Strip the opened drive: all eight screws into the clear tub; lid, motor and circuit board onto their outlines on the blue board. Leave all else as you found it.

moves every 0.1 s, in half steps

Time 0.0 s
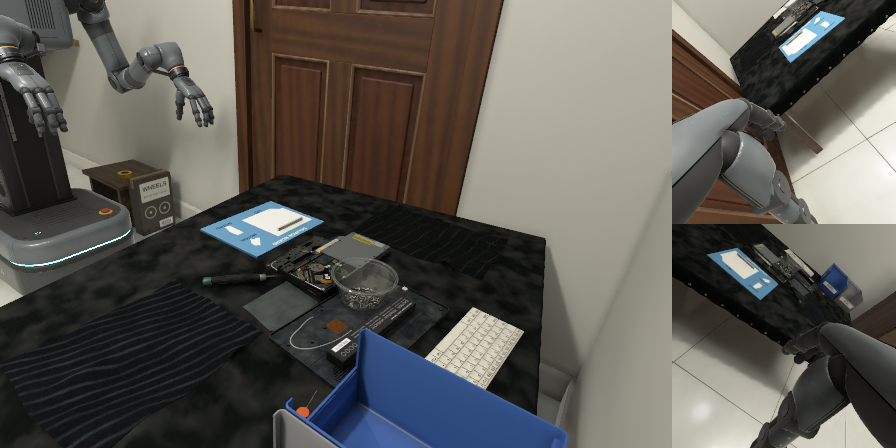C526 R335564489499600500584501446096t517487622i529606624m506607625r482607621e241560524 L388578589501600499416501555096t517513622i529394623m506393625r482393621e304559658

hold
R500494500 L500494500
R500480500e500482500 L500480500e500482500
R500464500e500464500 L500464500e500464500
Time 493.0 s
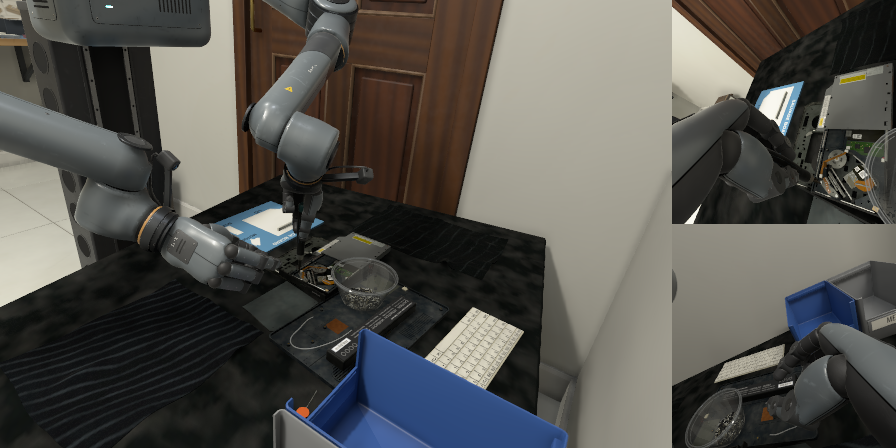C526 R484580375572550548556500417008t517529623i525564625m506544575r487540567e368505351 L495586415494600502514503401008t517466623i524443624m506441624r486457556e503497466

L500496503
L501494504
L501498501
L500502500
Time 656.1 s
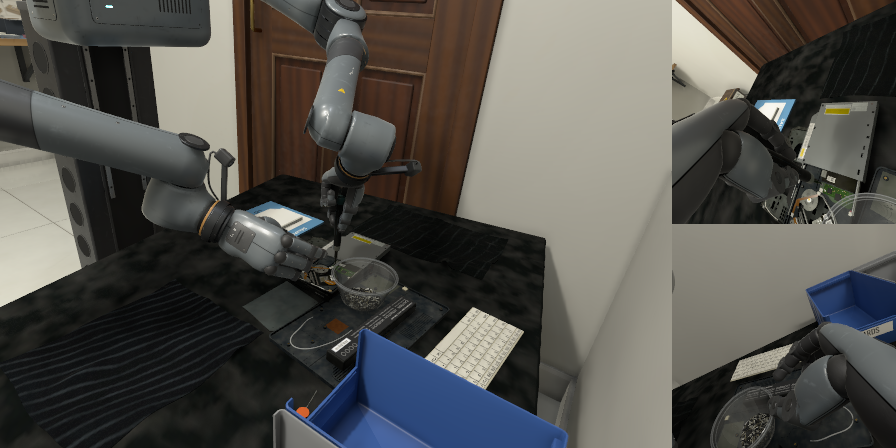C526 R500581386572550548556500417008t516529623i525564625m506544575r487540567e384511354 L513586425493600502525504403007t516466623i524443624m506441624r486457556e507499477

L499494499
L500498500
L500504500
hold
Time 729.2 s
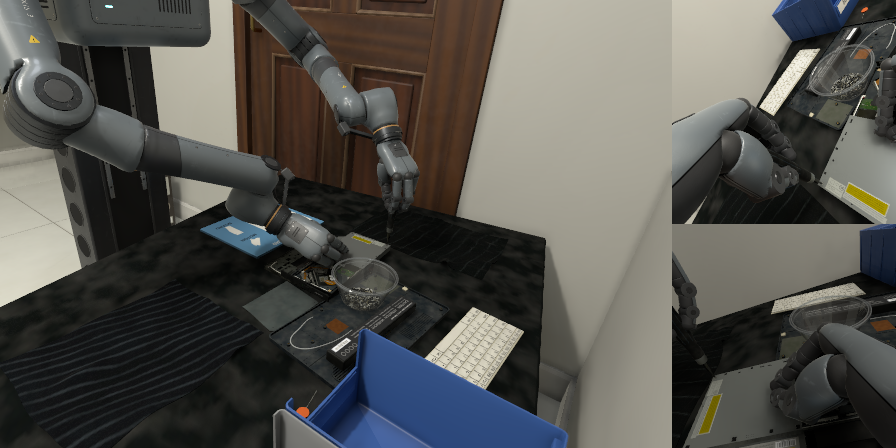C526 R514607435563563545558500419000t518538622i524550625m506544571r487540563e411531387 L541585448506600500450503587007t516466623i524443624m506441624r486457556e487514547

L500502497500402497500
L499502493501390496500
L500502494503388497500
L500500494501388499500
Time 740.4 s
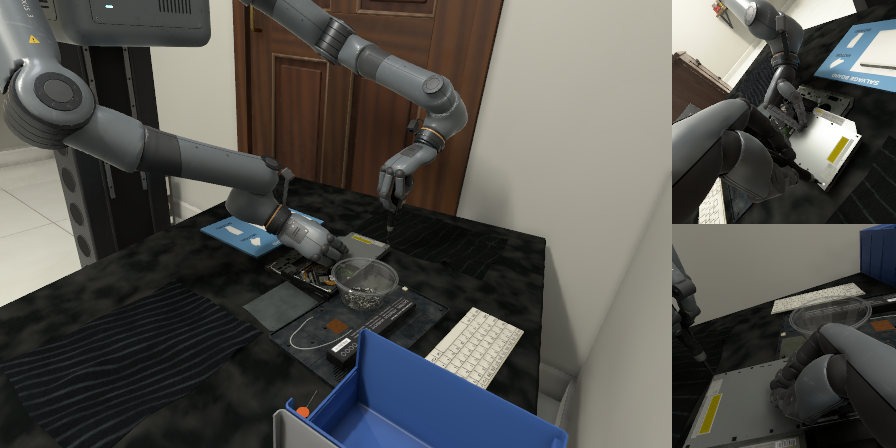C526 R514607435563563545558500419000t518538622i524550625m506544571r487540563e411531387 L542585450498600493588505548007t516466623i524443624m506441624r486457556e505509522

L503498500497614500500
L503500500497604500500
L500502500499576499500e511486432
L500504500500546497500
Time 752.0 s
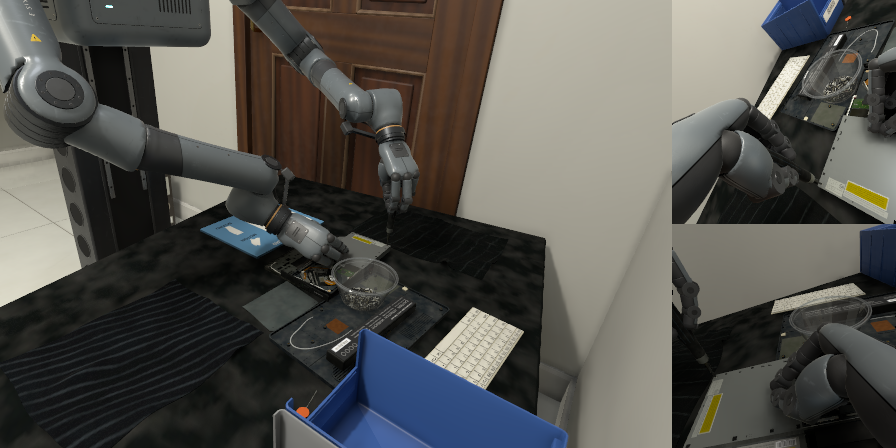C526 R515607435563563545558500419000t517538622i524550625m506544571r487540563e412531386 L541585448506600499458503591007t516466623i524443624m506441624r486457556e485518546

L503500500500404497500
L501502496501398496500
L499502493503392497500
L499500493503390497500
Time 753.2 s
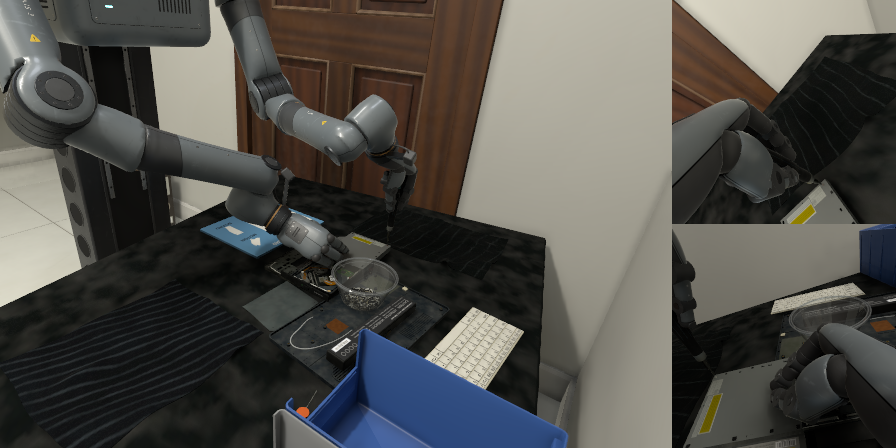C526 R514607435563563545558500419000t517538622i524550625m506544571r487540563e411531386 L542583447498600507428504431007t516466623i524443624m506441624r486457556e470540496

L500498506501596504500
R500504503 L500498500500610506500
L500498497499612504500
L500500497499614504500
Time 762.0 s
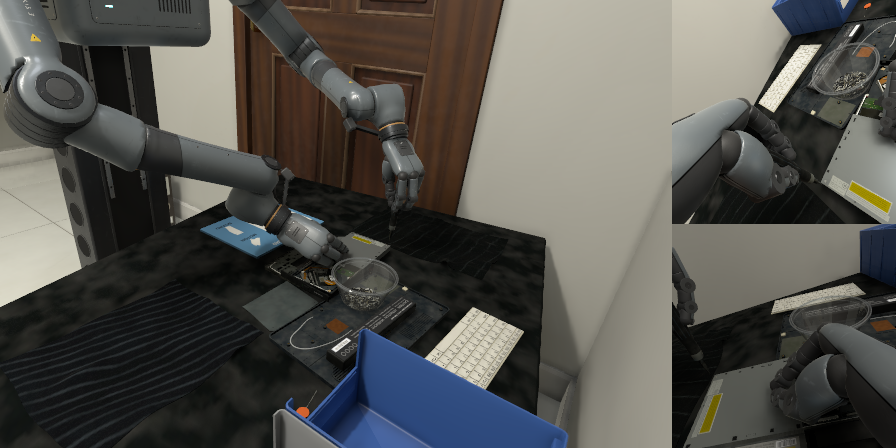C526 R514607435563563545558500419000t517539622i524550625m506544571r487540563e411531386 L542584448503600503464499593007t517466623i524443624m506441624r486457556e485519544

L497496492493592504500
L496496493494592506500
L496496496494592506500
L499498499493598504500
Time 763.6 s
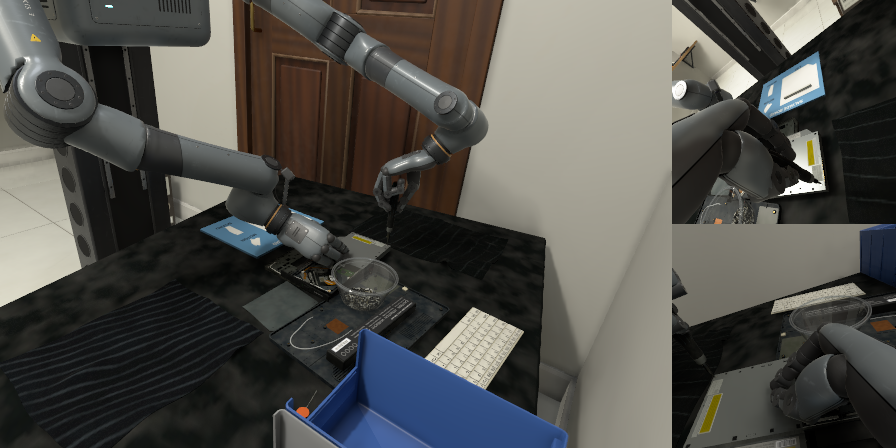C526 R514607435563563545558500419000t517538622i524550625m506544571r487540563e411531386 L542586450495600496598504479007t517466623i524443624m506441624r486457556e509506499

L500500497
hold
hold
hold
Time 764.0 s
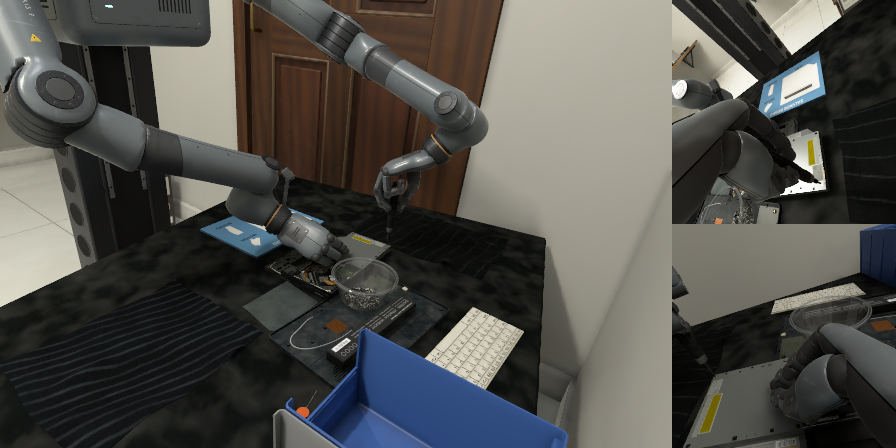C526 R515607435563563545558500419000t517539622i524550625m506544571r487540563e411531386 L542586450495600496598504479007t517466623i524443624m506441624r486457556e509506498

hold
hold
Ri500502500
hold
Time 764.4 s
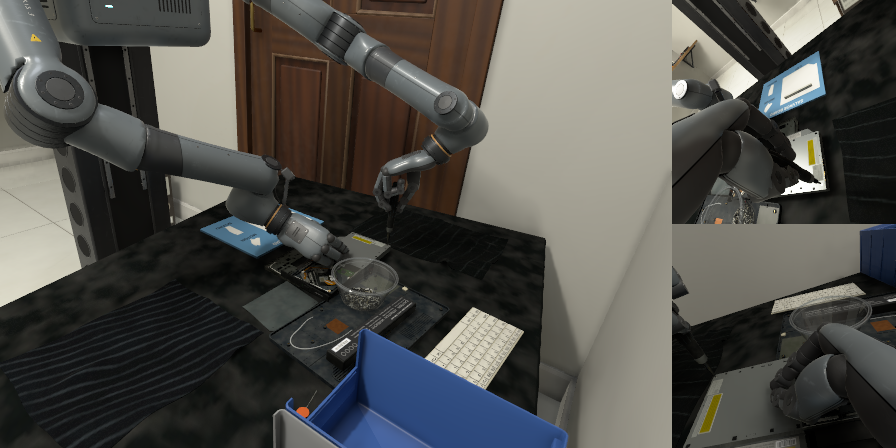C526 R515607435563563545558500419000t517538622i524550625m506544571r487540563e411531386 L542586450495600496598504479007t517466623i524443624m506441624r486457556e509506498

hold
L500498500
L500496500
L500498500
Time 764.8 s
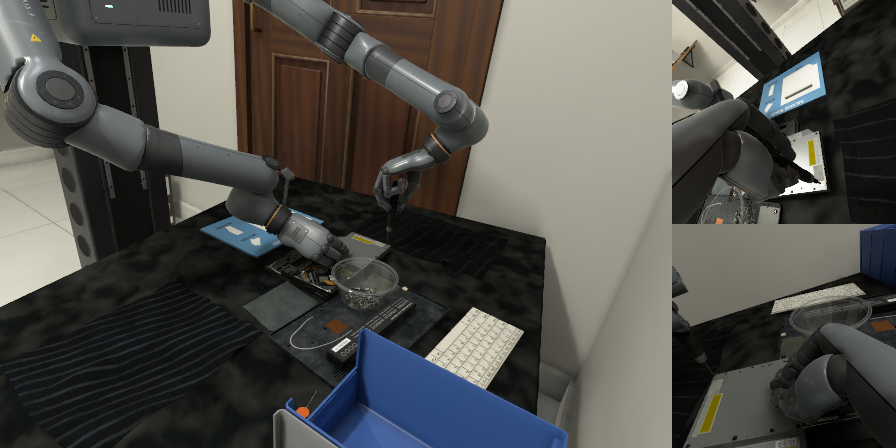C526 R515607435563563545558500419000t517538622i524550625m506544571r487540563e411531386 L542585450495600496598504479007t517466623i524443624m506441624r486457556e509506499

L500504500
hold
hold
hold
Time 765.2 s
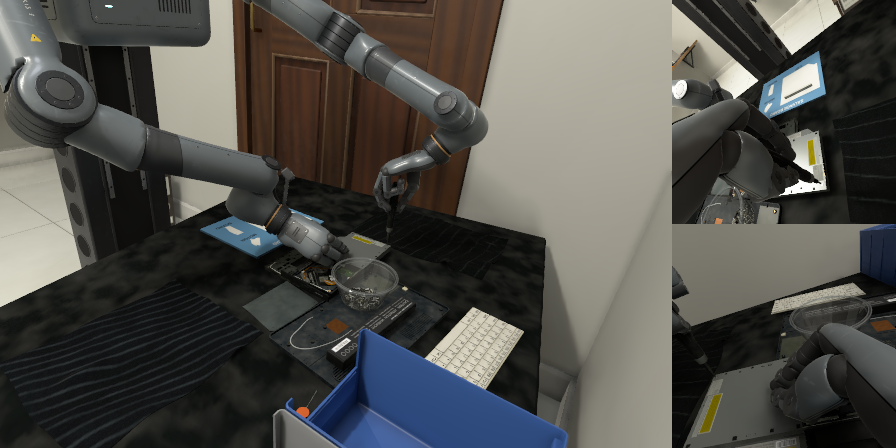C526 R515607435563563545558500419000t517538622i524550625m506544571r487540563e411531387 L542586450495600496598504479007t517466623i524443624m506441624r486457556e509506498

hold
hold
hold
hold
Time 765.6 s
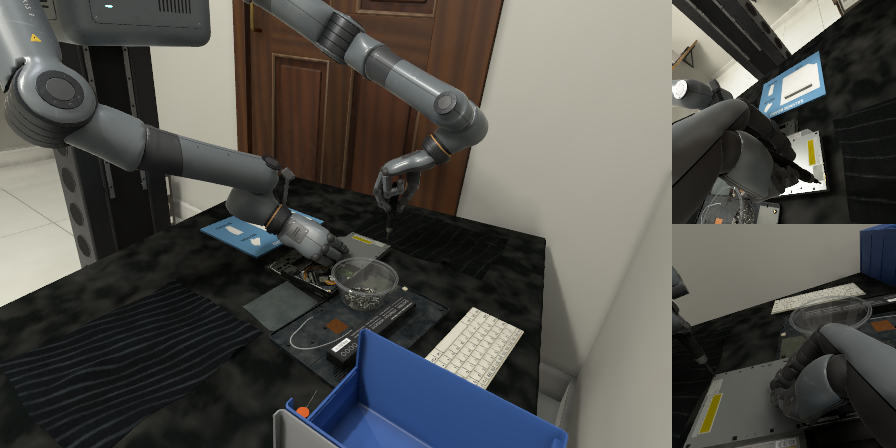C526 R515607435563563545558500419000t517538622i524550625m506544571r487540563e411531387 L542586450495600496598504479007t517466623i524443624m506441624r486457556e509506498

hold
hold
L500498500
L500496500
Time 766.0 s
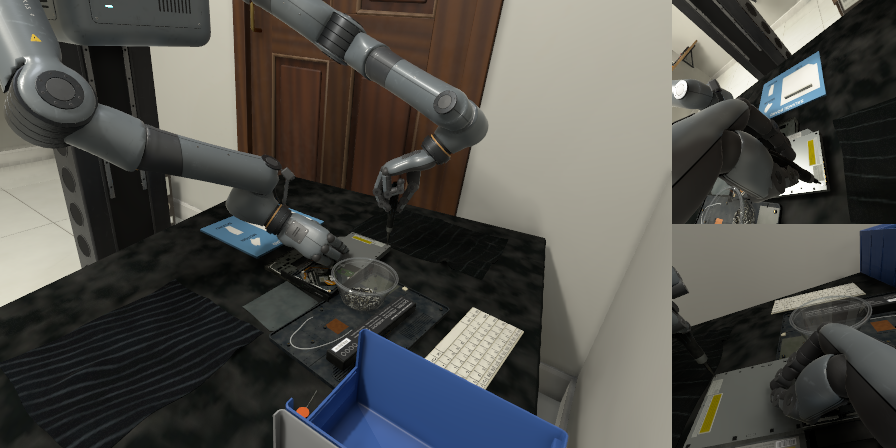C526 R515607435563563545558500419000t517538622i524550625m506544571r487540563e411531387 L542585450495600496598504479007t517466623i524443624m506441624r486457556e509506498

L503498500
L503504500
L500504500
Lt504465483m500519489
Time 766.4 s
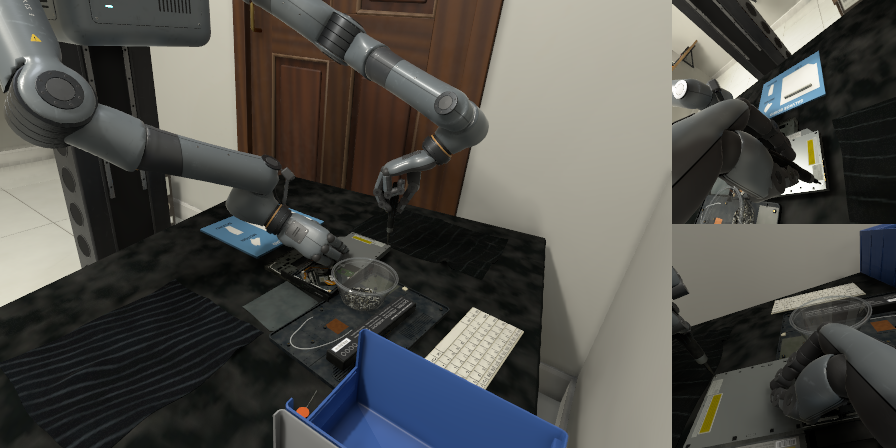C526 R515607435563563545558500419000t517538622i524550625m506544571r487540563e411531387 L542586450495600496598504479007t517466623i524443624m506441624r486457556e509506498

hold
hold
hold
hold
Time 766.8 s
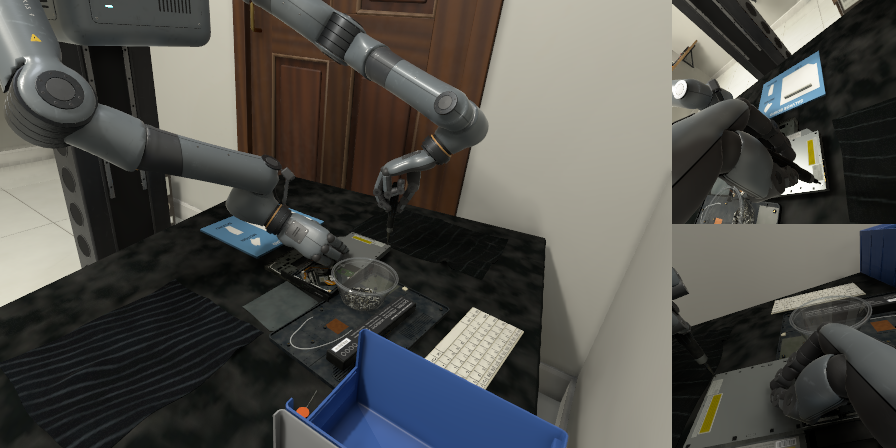C526 R515607435563563545558500419000t517538622i524550625m506544571r487540563e411531387 L542586450495600496598504479007t516466623i524443624m506441624r486457556e509506498

hold
hold
hold
hold
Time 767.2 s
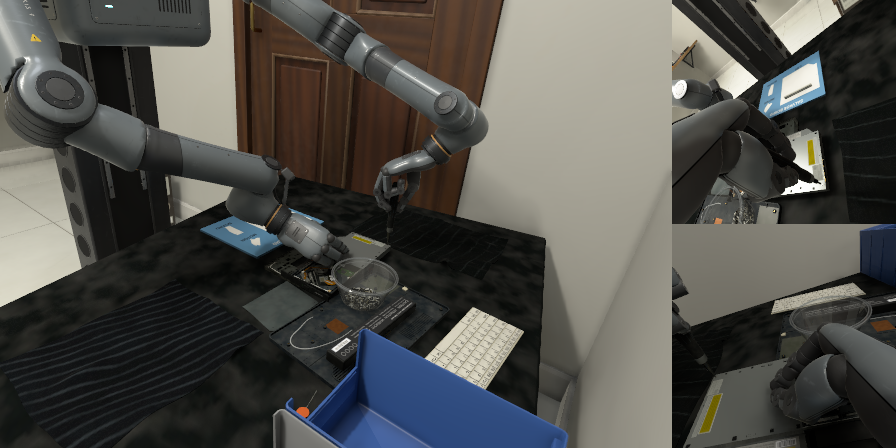C526 R515607435563563545558500419000t517538622i524550625m506544571r487540563e411531387 L542586450495600496598504479007t516466623i524443624m506441624r486457556e509506498

L500502500500482500500
L497502500500458500500
L494502503500428500500e496506575
L496500501499404499500
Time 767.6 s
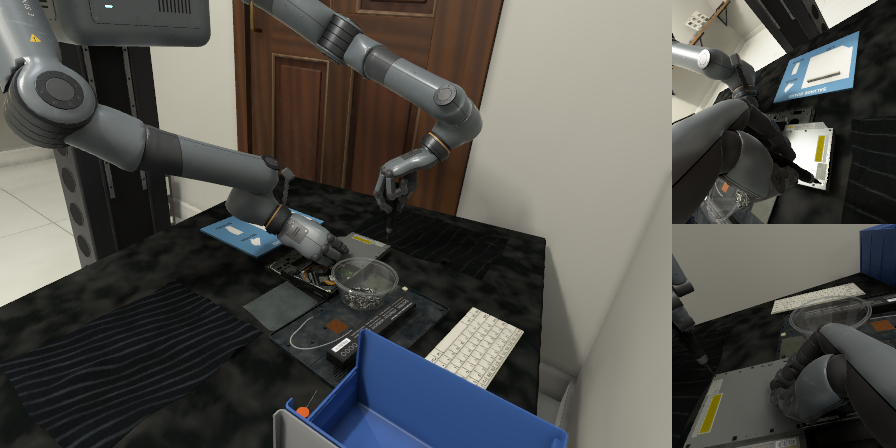C526 R514607435563563545558500419000t517538622i524550625m506544571r487540563e411531387 L542586450498600494598503519007t516466623i524443624m506441624r486457556e509507507

L496500504500392500500
L496500501500390500500
L494500494500390500500
L494502492500394500500e460490595
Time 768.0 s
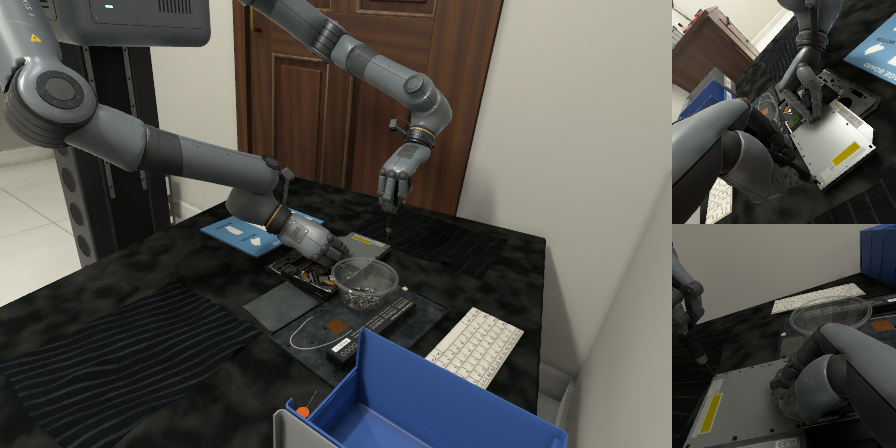C526 R515607435563563545558500419000t517538622i524550625m506544571r487540563e411531386 L541586449502600494562503579007t516466623i524443624m506441624r486457556e502509531

L496500493499402499500
L496500493499412499500e461500560
L499502496499416499500e454520544
L501500499499420499500
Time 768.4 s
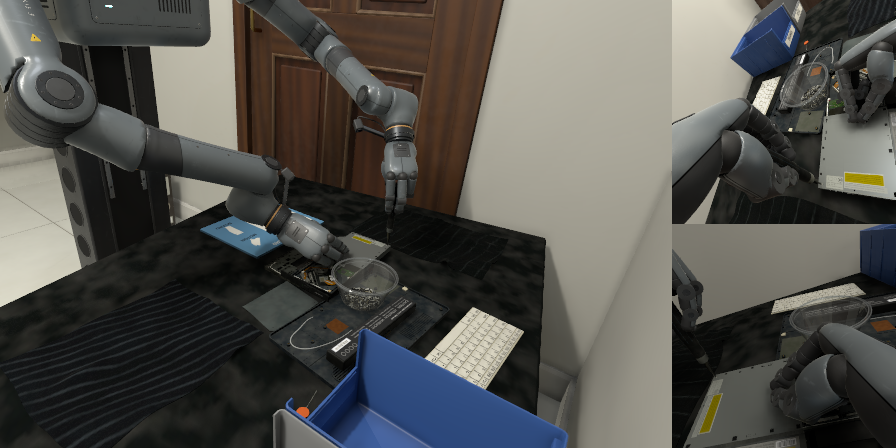C526 R515607435563563545558500419000t517538622i524550625m506544571r487540563e411531387 L540585448506600497497503600007t516466623i524443624m506441624r486457556e493509544

L501500499499420499500e429568512
L501502499500414497500
L503502500500406497500
L500502497501398496500
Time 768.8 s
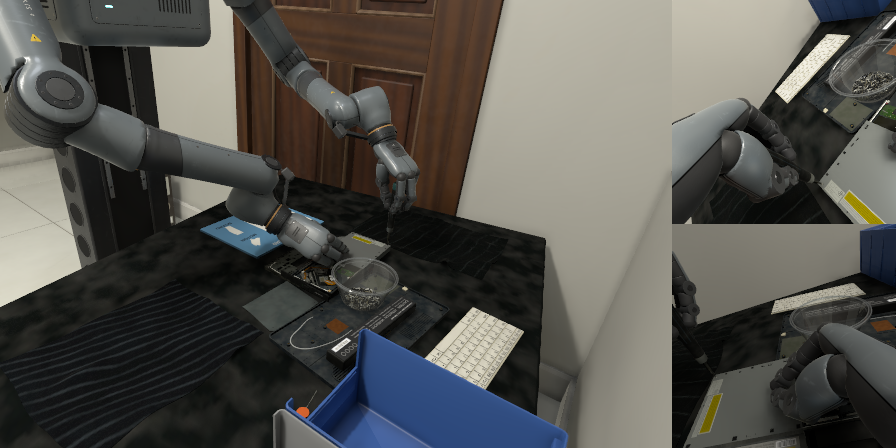C526 R515607435563563545558500419000t517538622i524550625m506544571r487540563e411531386 L541585448506600501431504572007t516466623i524443624m506441624r486457556e477526543

L500502494503390497500
L500502494503388497500
L501502493501390499500
L500502494501390499500
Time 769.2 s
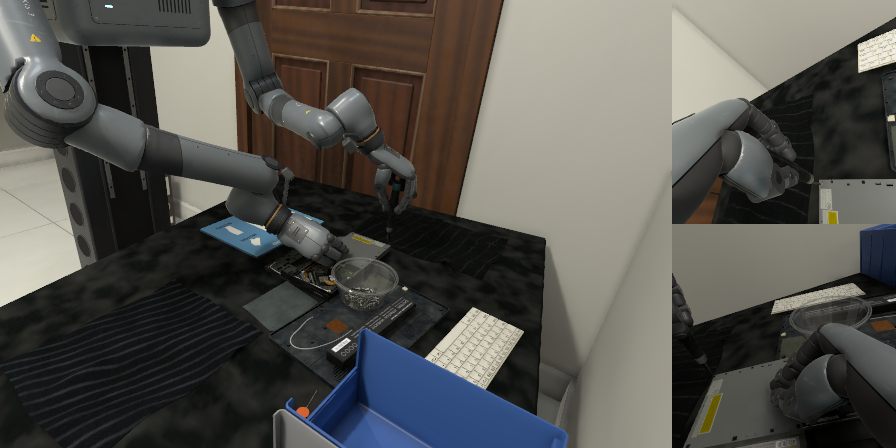C526 R514607435563563545558500419000t517538622i524550625m506544571r487540563e411531386 L541584447503600505400503497007t516466623i524443624m506441624r486457556e462542520

L500502497503390500500e513508387
L500502497503390500500e553488409
Ri500502500 L504498499504402499500e556480420
L504492501503426500500
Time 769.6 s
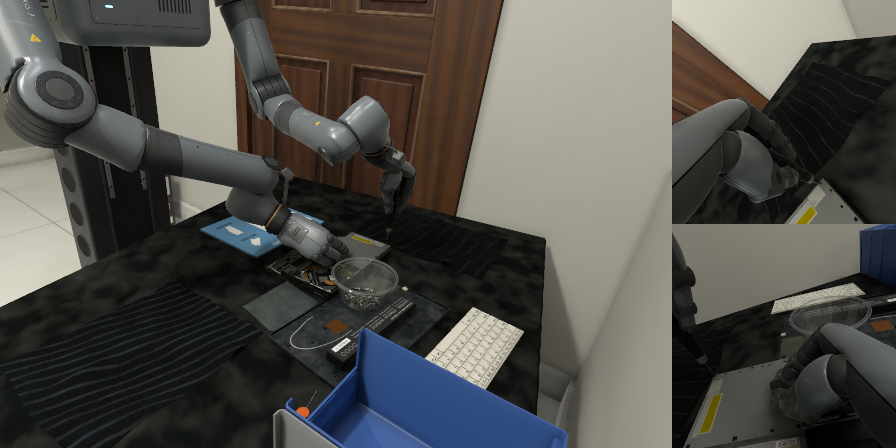C526 R514607435563563545558500419000t517538622i524550625m506544571r487540563e411531386 L542584447499600506429504430007t516466623i524443624m506441624r486457556e468541500

L503488500503476503500
L500492500503546503500
L500498503501594504500
L500500503501610504500
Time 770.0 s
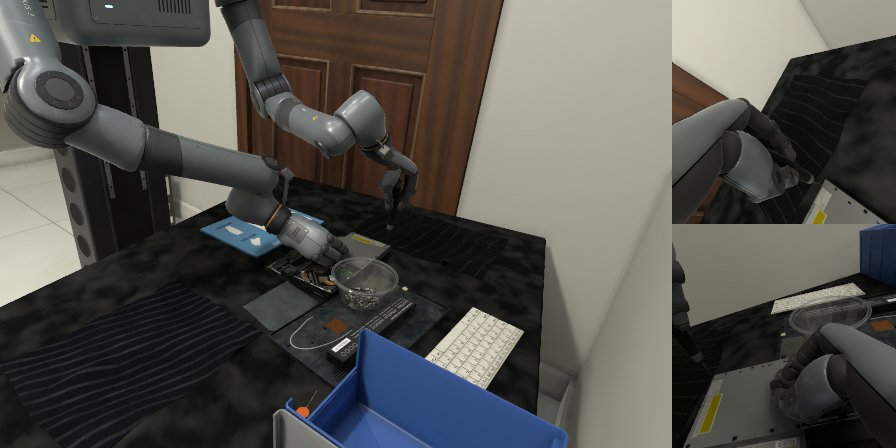C526 R514607435563563545558500419000t517538622i524550625m506544571r487540563e411531386 L542583448500600508408503462007t516466623i524443624m506441624r486457556e469541506

L500500497500614506500
L499500496499612507500
L497500497497614506500e525456612
L499498501494614503500
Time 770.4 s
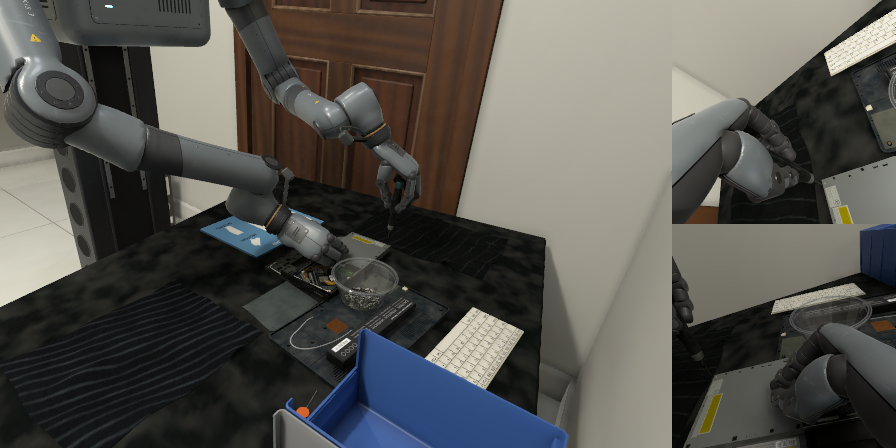C526 R515607435563563545558500419000t517538622i524550625m506544571r487540563e411531386 L542583447503600507410499543007t516466623i524443624m506441624r486457556e471536530

L500498503494610503500
L503498506496602504500
L504498504494596506500e585398547
L503498500494592506500
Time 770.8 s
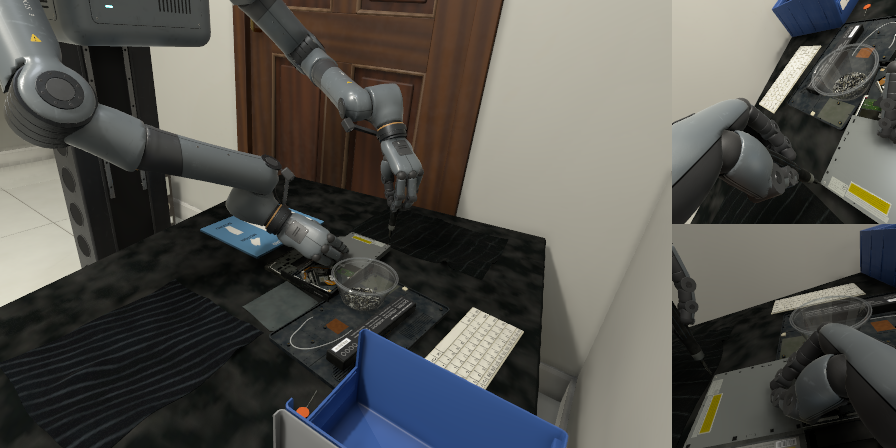C526 R515607435563563545558500419000t517538622i524550625m506544571r487540563e411531386 L542584448504600502464499593007t516466623i524443624m506441624r486457556e486518545

L501496496494586503500
L500496494494584503500
L497498497496586504500
L497498500496590504500
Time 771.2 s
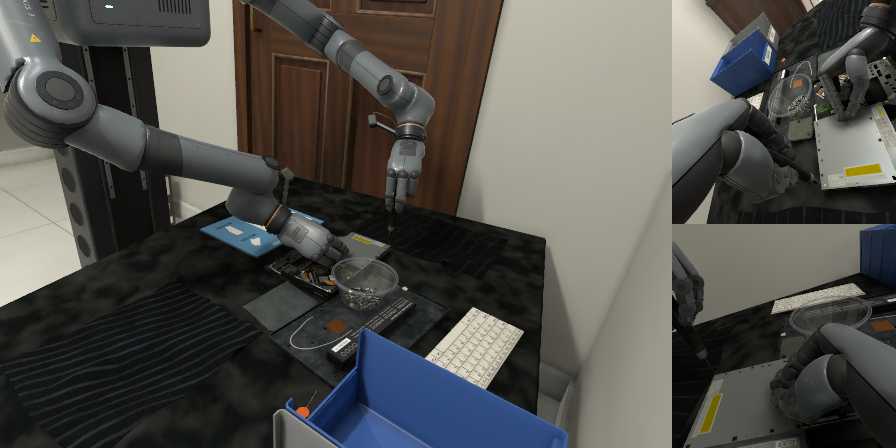C526 R515607435563563545558500419000t517538622i524550625m506544571r487540563e411531386 L541584448502600498527501596007t516466623i524443624m506441624r486457556e499506540

L500500503496598504500
L503500506494608506500
L504500504494612506500
L503498503494612503500e534490379
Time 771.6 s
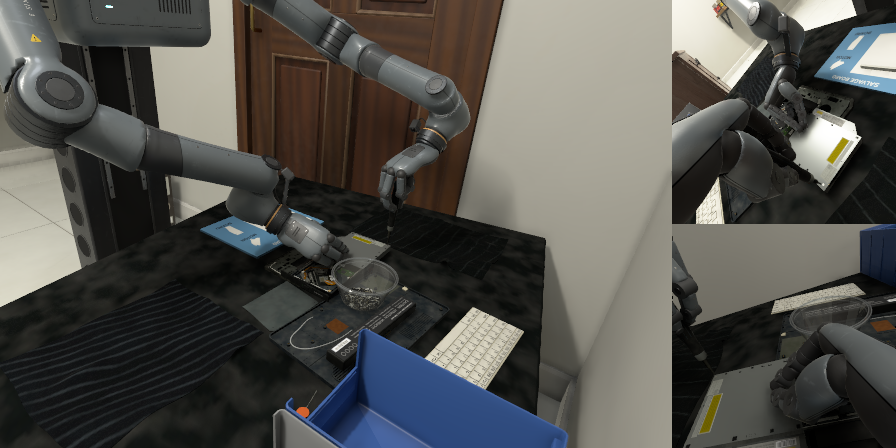C526 R515607435563563545558500419000t517538622i524550625m506544571r487540563e411531386 L542585449497600495588505548007t516466623i524443624m506441624r486457556e506508520

L501498501494612500500
L503500503496606499500
L501502501499578499500
L500504500500544497500e504492470
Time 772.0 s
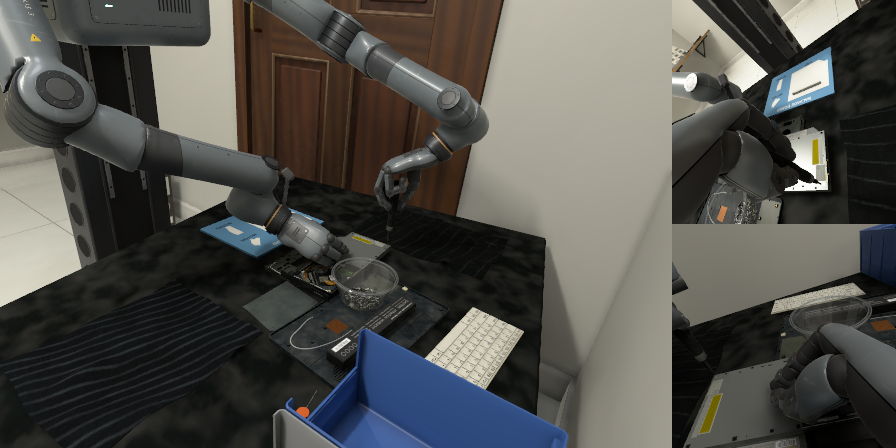C526 R515607435563563545558500419000t517538622i524550625m506544571r487540563e411531387 L542585449494600495599505484007t516466623i524443624m506441624r486457556e509506500

L500506503500520497500
L500504503
hold
hold
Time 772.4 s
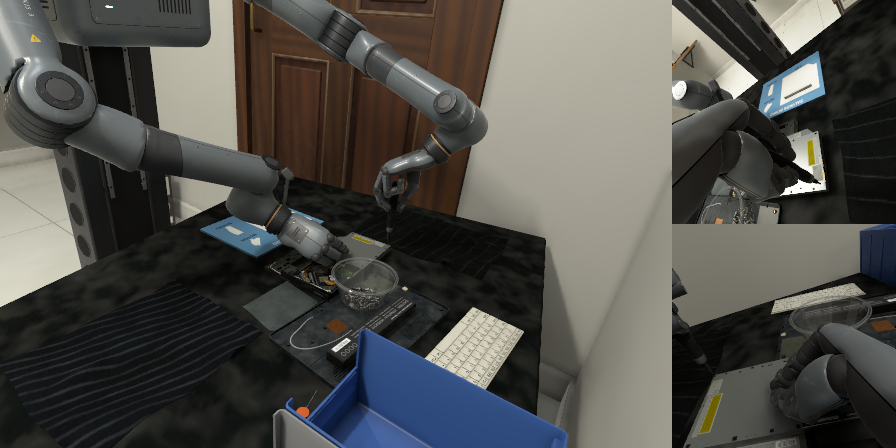C526 R515607435563563545558500419000t517538622i524550625m506544571r487540563e411531386 L542586450495600495598504479007t516466623i524443624m506441624r486457556e510505499

L500500497
hold
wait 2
L500498500
L501496501
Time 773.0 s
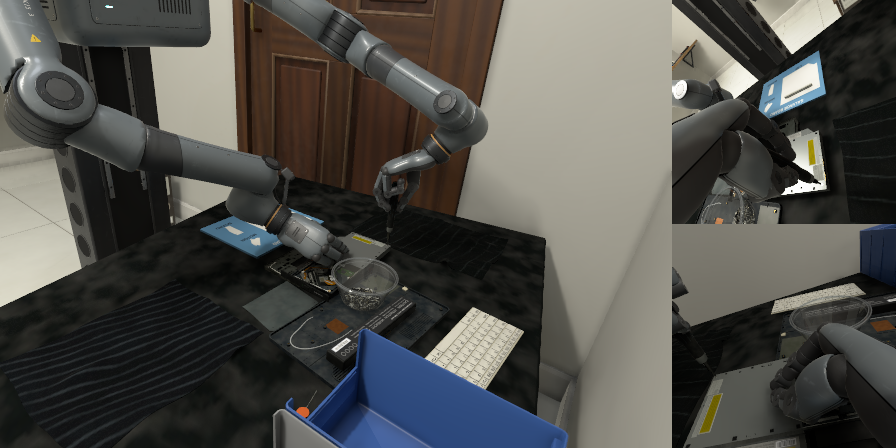C526 R515607435563563545558500419000t517538622i524550625m506544571r487540563e411531386 L542585450495600495598504479007t516466623i524443624m506441624r486457556e510505499

L501500501
L500504500
hold
Lt506465483m500520489
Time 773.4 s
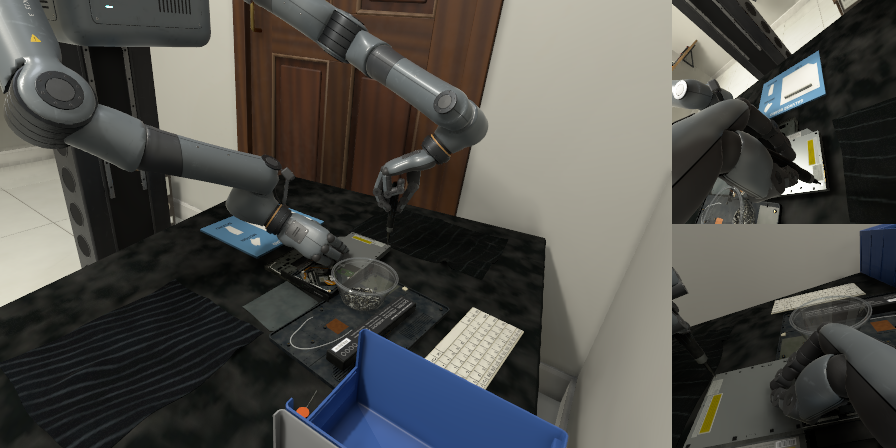C526 R515607435563563545558500419000t517538622i524550625m506544571r487540563e411531386 L542586450495600495598504479007t516466623i524443624m506441624r486457556e510505499

hold
hold
hold
L500502500500482500500
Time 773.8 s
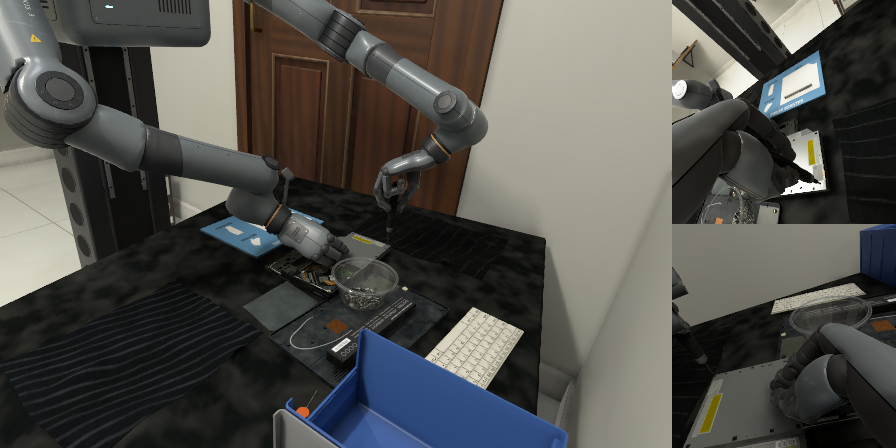C526 R515607435563563545558500419000t517538622i524550625m506544571r487540563e411531386 L542586450495600495598504479007t516466623i524443624m506441624r486457556e510505499

L499502501500458500500
L497502503500428500500
L496500501500402500500
L496500501500390500500e477504618
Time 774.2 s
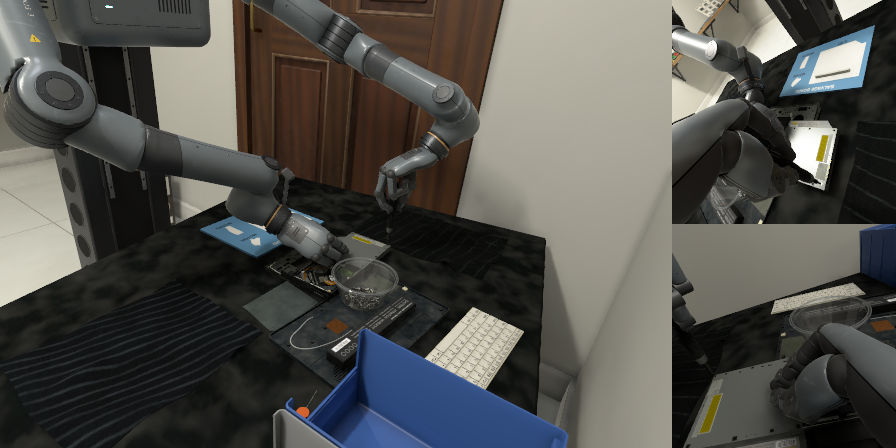C526 R514607435563563545558500419000t517538622i524550625m506544571r487540563e411531386 L541586450498600494596503529007t516466623i524443624m506441624r486457556e508507513

L494500500500388500500
L494500497500390500500
L496500493501390499500
L497500492500400497500
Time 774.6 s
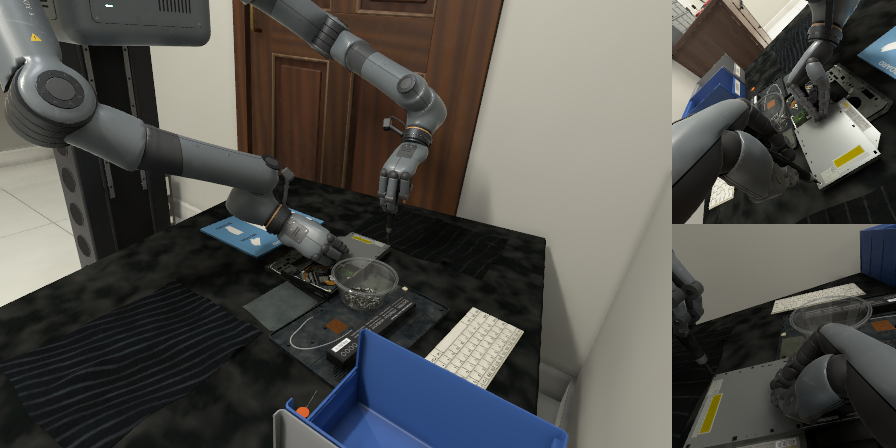C526 R515607435563563545558500419000t517538622i524550625m506544571r487540563e412531387 L541586449504600496543502590007t517466623i524443624m506441624r486457556e501506536

Ri500502500 L494500492499412499500
L499500496499422499500e464512543
L503500497499424499500
L504500499497424497500e434568516
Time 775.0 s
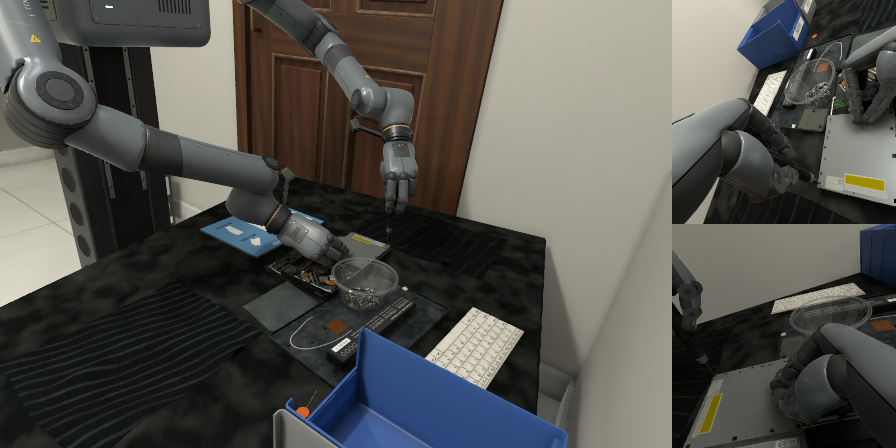C526 R514607435563563545558500419000t517538622i524550625m506544571r487540563e411531386 L540585448505600499482502598007t517466623i524443624m506441624r486457556e493508546

L503500500497420497500
L503500500500410497500
L501502496501398499500
L499502493503388497500
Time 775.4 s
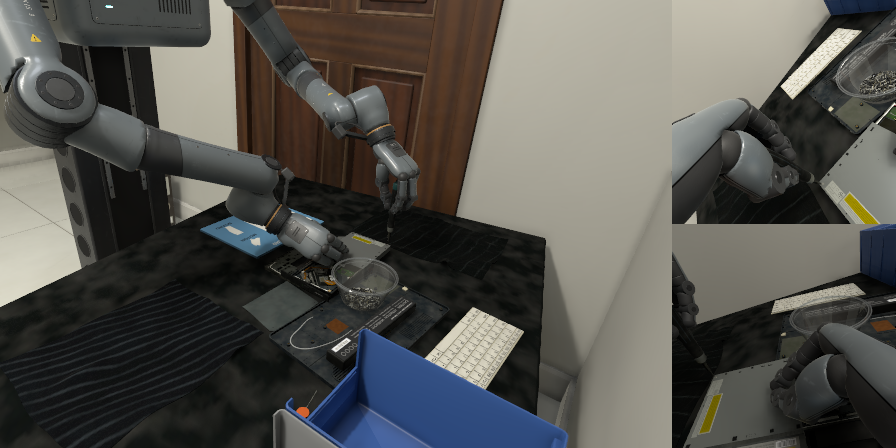C526 R515607435563563545558500419000t517538622i524550625m506544571r487540563e411531386 L541585448505600501425503566007t517466623i524443624m506441624r486457556e474529541

L500500494503386497500
L500502494503388497500
L501502496503388497500
L500500497503386497500e495518374
